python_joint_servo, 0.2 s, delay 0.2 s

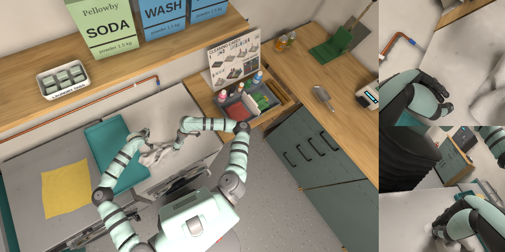R joints 62 71 -57 109 139 -78 -44, 416 -183 58, -1 3 -100, -30 95 3, 0, tips 12 34 104, 18 41 105, 3 43 105. L joints 89 26 -70 74 90 -71 45, 571 -68 81, -7 6 -100, -71 70 9, 10, tips 13 -29 104, 18 -50 105, 3 -51 105. Torso joints 225. Base. Camera 129 14 1234, 29 -27 -92, -60 -80 4
right.servo_j([1.074, 1.231, -0.990, 1.897, 2.423, -1.367, -0.767])
right.gripper.move(0.000)
right.move_thumb(0.012, 0.034, 0.104)
right.move_index(0.018, 0.041, 0.105)
right.move_middle(0.003, 0.043, 0.105)
left.servo_j([1.558, 0.447, -1.218, 1.300, 1.569, -1.240, 0.781])
left.gripper.move(0.010)
left.move_thumb(0.013, -0.029, 0.104)
left.move_index(0.018, -0.050, 0.105)
left.move_middle(0.003, -0.051, 0.105)
torso.move(0.225)
base.move(0.000, 0.000, 0.000)

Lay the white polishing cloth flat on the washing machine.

right.servo_j([1.075, 1.231, -0.990, 1.898, 2.423, -1.367, -0.765])
right.move_thumb(0.014, 0.044, 0.101)
right.move_index(0.017, 0.035, 0.103)
right.move_middle(0.003, 0.041, 0.104)
left.servo_j([1.571, 0.345, -1.257, 1.204, 1.556, -1.271, 0.865])
left.gripper.move(0.012)
left.move_thumb(0.013, -0.027, 0.104)
left.move_index(0.018, -0.052, 0.105)
left.move_middle(0.003, -0.052, 0.105)
